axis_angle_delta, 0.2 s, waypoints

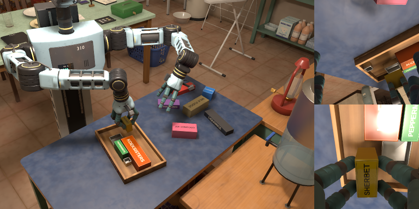R 473 106 108, -1 13 -99, 3 -99 -13, 21, tips 19 -18 130, 19 19 131, -19 19 131, -19 -18 130. L 450 296 138, 0 -48 -88, 88 -43 23, 112, tips 19 66 131, 19 -66 131, -19 -66 131, -19 66 131. Base. Camera 1299 -245 913, -67 40 -62, 48 88 5

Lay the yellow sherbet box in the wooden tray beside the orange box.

right position: 0.2 -0.2 -0.3; rotation: -0.99 -0.09 0.07 7.3; gripper: 0.6; thumb: 0.0 1.0 -0.3; index: 0.0 -1.7 -0.7; middle: 0.0 -1.7 -0.7; ring: 0.0 1.6 -0.6
left position: -0.8 7.9 -1.6; rotation: 0.52 -0.31 -0.80 24.3; thumb: 0.0 0.0 0.0; index: 0.0 0.0 0.0; middle: 0.0 0.0 0.0; ring: 0.0 0.0 0.0
